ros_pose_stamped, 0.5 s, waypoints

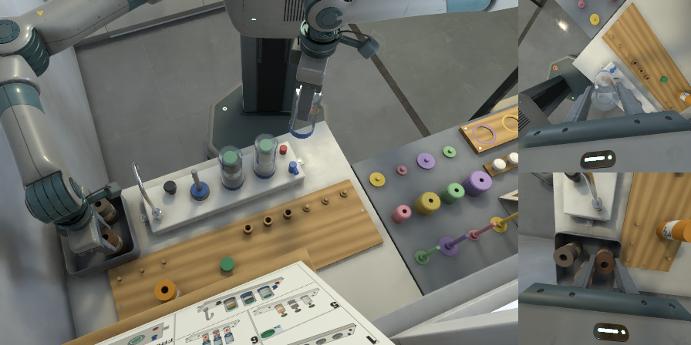R 691 -397 84, 0 0 -100, 93 38 0, 43. L 444 48 285, 1 0 -100, 97 -24 0, 58. Base. Camera 933 -56 964, -43 1 -90, -1 100 1
right_pose: {position: {x: 0.6913, y: -0.3973, z: 0.0844}, orientation: {x: 0.557, y: 0.831, z: 0.001, w: 0.000}}
right_gripper: {position: 0.0434}
left_pose: {position: {x: 0.4442, y: 0.0484, z: 0.2847}, orientation: {x: 0.787, y: 0.617, z: 0.003, w: 0.001}}
left_gripper: {position: 0.0577}
base: {forward: 0.0000, left: 0.0000, turn_left: 0.000}

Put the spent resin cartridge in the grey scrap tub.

right_pose: {position: {x: 0.6917, y: -0.3973, z: 0.0742}, orientation: {x: 0.557, y: 0.831, z: 0.004, w: 0.001}}
right_gripper: {position: 0.0584}
left_pose: {position: {x: 0.4440, y: 0.0486, z: 0.2851}, orientation: {x: 0.787, y: 0.617, z: 0.002, w: 0.001}}
left_gripper: {position: 0.0455}
base: {forward: 0.0000, left: 0.0001, turn_left: 0.000}
